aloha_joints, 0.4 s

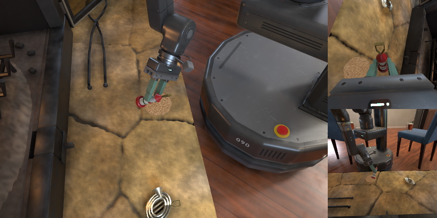R joints -35 86 95 126 45 -77, 297 364 112, 0 69 -72, 26 70 67, 27. Torso joints 181. Camera -47 707 793, 35 -41 -84, -80 -59 -5
[-0.603, 1.508, 1.663, 2.204, 0.784, -1.347, 0.24, 0.181]

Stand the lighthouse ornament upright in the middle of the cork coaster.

[-0.526, 1.521, 1.679, 2.133, 0.812, -1.069, 0.15, 0.181]
